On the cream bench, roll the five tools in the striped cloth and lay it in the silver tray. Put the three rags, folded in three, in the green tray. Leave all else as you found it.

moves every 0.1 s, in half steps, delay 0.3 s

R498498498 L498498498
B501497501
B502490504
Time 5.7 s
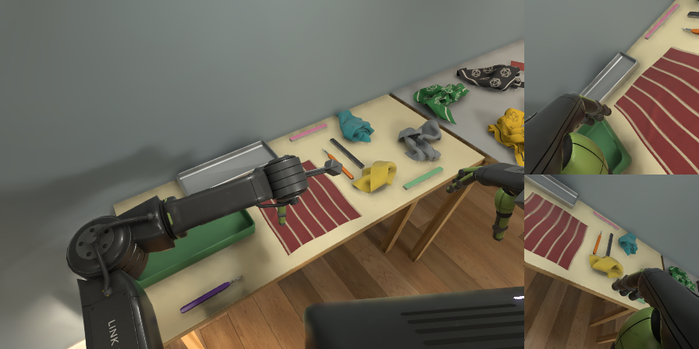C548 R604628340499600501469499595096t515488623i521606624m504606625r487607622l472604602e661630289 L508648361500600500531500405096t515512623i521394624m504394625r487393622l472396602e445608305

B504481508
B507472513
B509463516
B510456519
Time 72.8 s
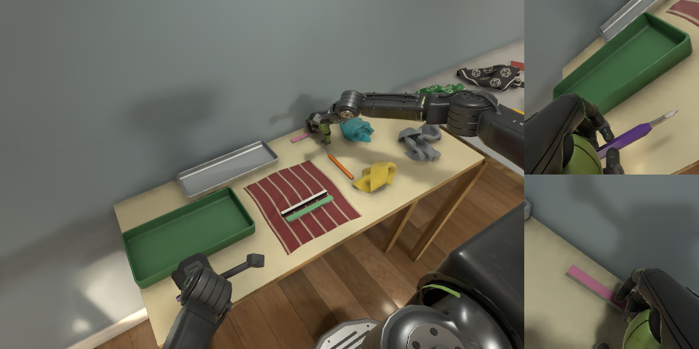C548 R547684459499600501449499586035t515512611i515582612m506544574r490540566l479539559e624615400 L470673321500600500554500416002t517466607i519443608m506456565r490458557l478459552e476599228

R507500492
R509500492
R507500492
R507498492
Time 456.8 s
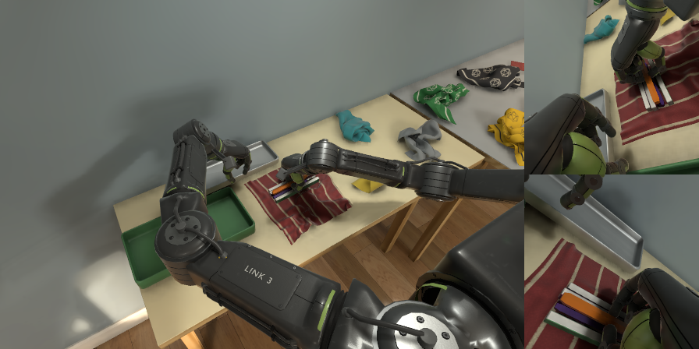C548 R521683403500600500452500588004t517531606i519555607m507545564r490542558l478542553e609649376 L484663396500600500431500428017t515475624i515429626m506456574r490460566l479461560e477608308

R503500499
hold
R502500501
R502500501
R503500499
R503502499
R503502499498502499500
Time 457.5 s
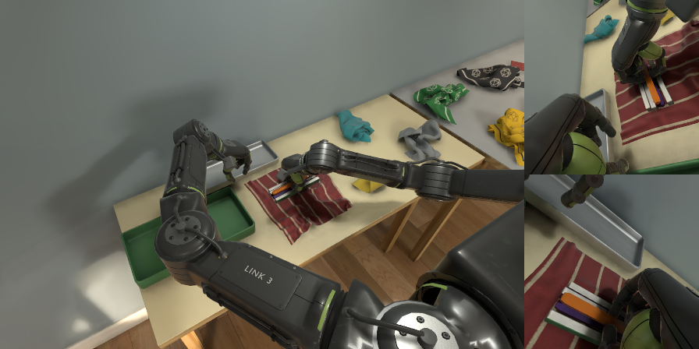C548 R521683403500600500452500588004t517531606i519555607m507545564r490542558l478542553e609649376 L484663396500600500431500428017t515475624i515429626m506456574r490460566l479461560e477608308

R502502501
R503498499500500500500
R503496499t500502499i500497500
hold
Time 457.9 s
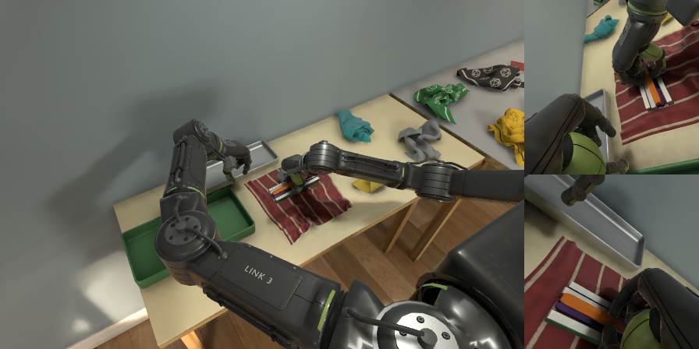C548 R521684403500600500452500588004t517531606i519555607m507545564r490542558l478542553e609650376 L484663396500600500431500428017t515475624i515429626m506456574r490460566l479461560e477608308

hold
hold
hold
Rt500501499i500498499
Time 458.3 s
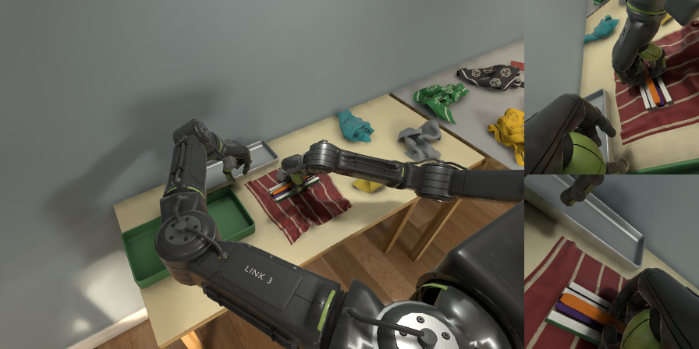C548 R521684403500600500453500588003t517531606i519555607m507545564r490542558l478542553e609650376 L484663396500600500431500428017t515475624i515429626m506456574r490460566l479461560e477608308

Rt500501500i500499500
Rt500498500i500502500
Rt500496501i500504500
Rt500493501i499510500m500500502r500500501l500499501
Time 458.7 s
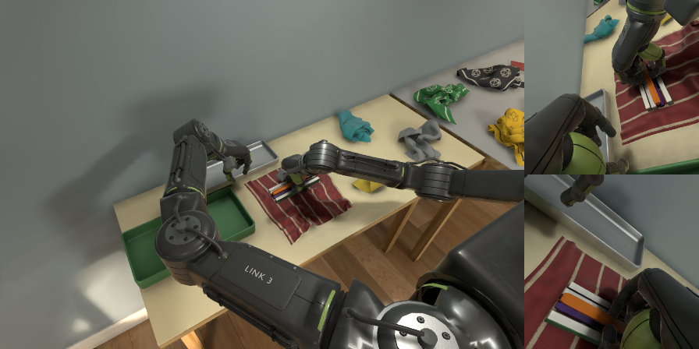C548 R521684403500600500453500588003t517532606i519555608m507545564r490542558l478542553e609649376 L484663396500600500431500428017t515475624i515429626m506456574r490460566l479461560e477608308

Ri499511500m500499505r500500503l500498504
Rt500495500i498510500m500499507r500499504l500499503
Rt501501499m499499507r500500504l500500503
Rt501504499r500500503l500500502
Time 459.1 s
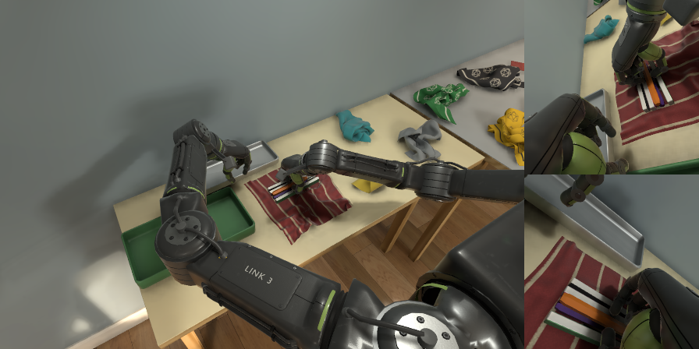C548 R521684403500600500453500588012t517526607i518562607m507545565r490542558l478541553e609649376 L484663396500600500431500428017t515475624i515429626m506456574r490460566l479461560e477608308

Ri500498500m500500503r500500502
Ri500497500r500500502l500500502
Rm500500501l501500501
Rr500500502l501500501
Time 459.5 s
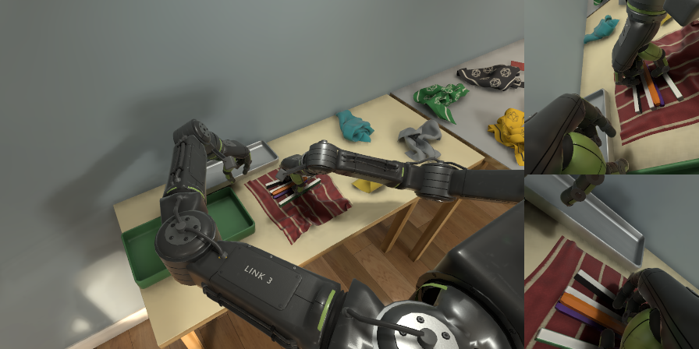C548 R521684403500600500453500588015t518527607i517569607m506544573r490542563l478540557e609650376 L484663396500600500431500428017t515475624i515429626m506456574r490460566l479461560e477608308

Rr500499501
Ri500499500r500499501l500499501
Rr500499501
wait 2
R503490499
R503480499
R503472499
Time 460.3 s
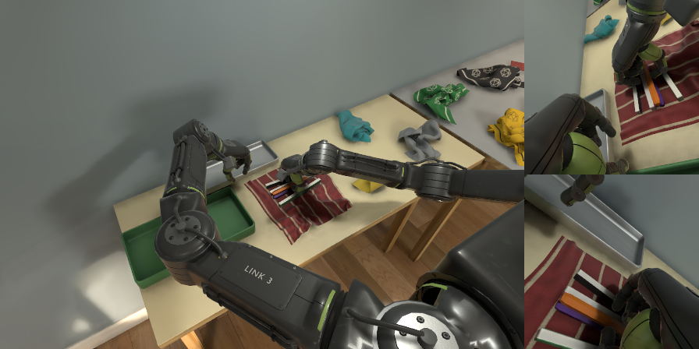C548 R521684403500600500453500588011t518528607i517566607m506543574r490540566l478539559e609650376 L484663396500600500431500428017t515475624i515429626m506456574r490460566l479461560e477608308

R503470499
R502474501499498502500
R504480501499496502500
R505482504500494500500
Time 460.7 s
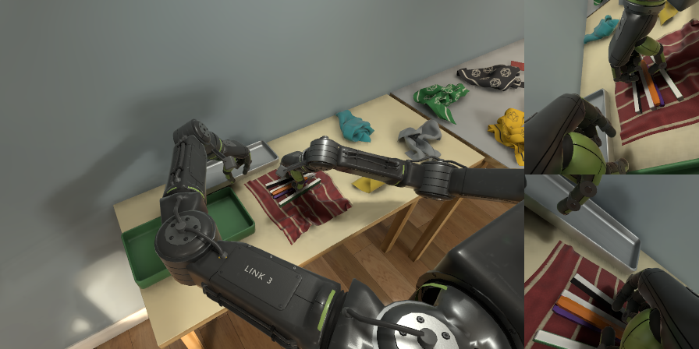C548 R521680403500600500453500588011t518528607i517566607m506543574r490540566l478539559e609649376 L484663396500600500431500428017t515475624i515429626m506456574r490460566l479461560e477608308

R506484506500492500500
R508486507500488500500
R510486507500486500500
R510486509500484500500
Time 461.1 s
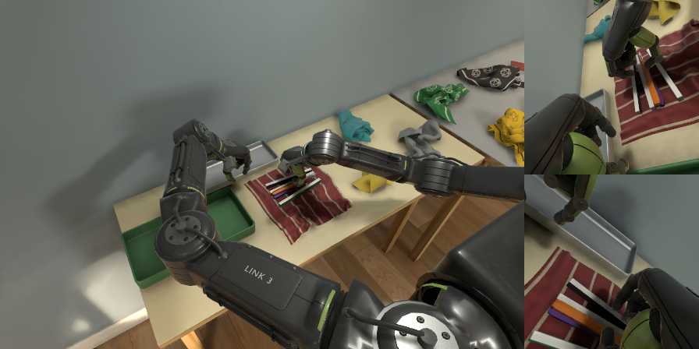C548 R521676404500600500450500587011t518528607i517566607m506543574r490540566l478539559e609647378 L484663396500600500431500428017t515475624i515429626m506456574r490460566l479461560e477608308

R511488512500482500500
R511488512499480502500
R513488512499480502500
R513490512500478500500
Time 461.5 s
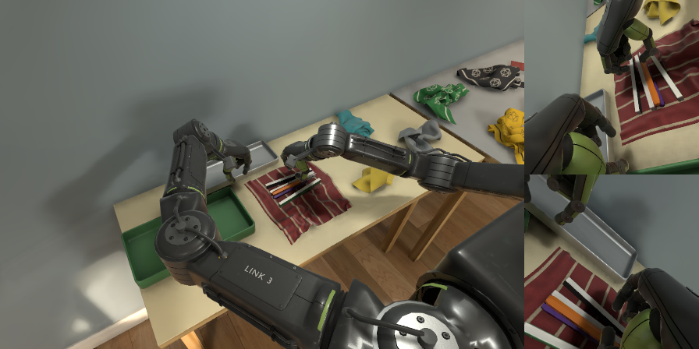C548 R523673406500600500440500580011t518528607i517566607m506543574r490540566l478539559e612646380 L484663396500600500431500428017t515475624i515429626m506456574r490460566l479461560e477608308

R513492512500478500500
R512492514499478502500
R514492515499476502500
R514494515500478500500
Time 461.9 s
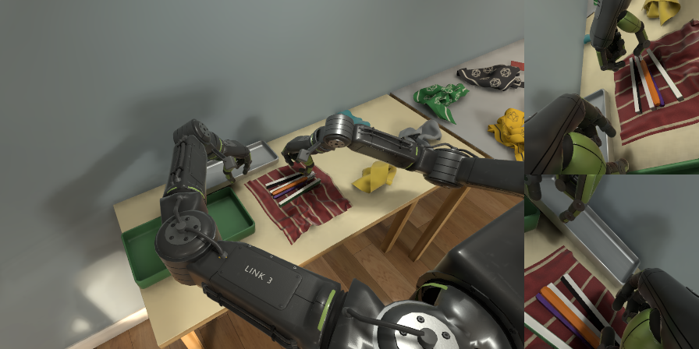C548 R525672408500600500430500571011t518528607i517566607m506543574r490540566l478539559e616645383 L484663396500600500431500428017t515475624i515429626m506456574r490460566l479461560e477608308

R514494515500478500500
R513494512499478502500e519486514
R513494512501478503500
R512494514502480501500
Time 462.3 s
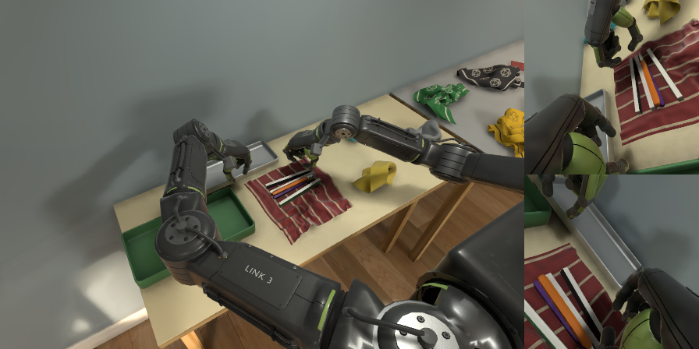C548 R528671412500600500418500557011t518528607i517566607m506543574r490540566l478539559e620643386 L484663397500600500431500428017t515475624i515429626m506456574r490460566l479461560e477608308

R512496514500482500500
R511496512498482499500
R512494510499482502500
R513494512499482502500
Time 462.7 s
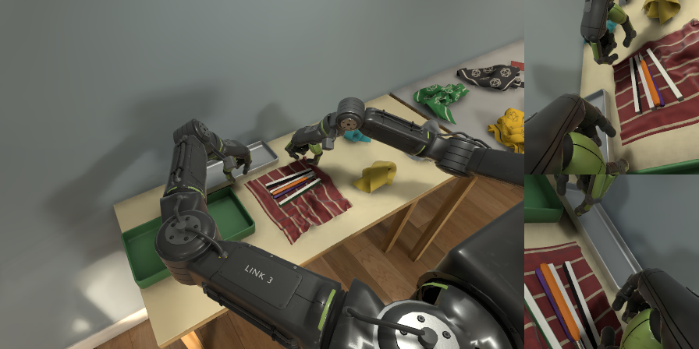C548 R530670415500600500410500544011t518528607i517566607m506543574r490540566l478539559e624641389 L484663397500600500431500428017t515475624i515429626m506456574r490460566l479461560e477608308

R513496512500482500500
R511496512500482500500
R511496512500482500500
R510496514500484500500
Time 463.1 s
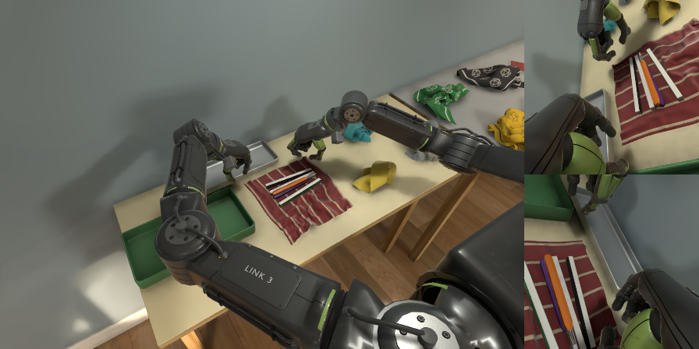C548 R532669419500600500405500530011t518528607i517566607m506543574r490540566l478539559e626639390 L484663397500600500431500428017t515475624i515429626m506456574r490460566l479461560e477608308

R511494512499484502500
R513496512499482502500
R512496514500482500500
R511496512500482500500
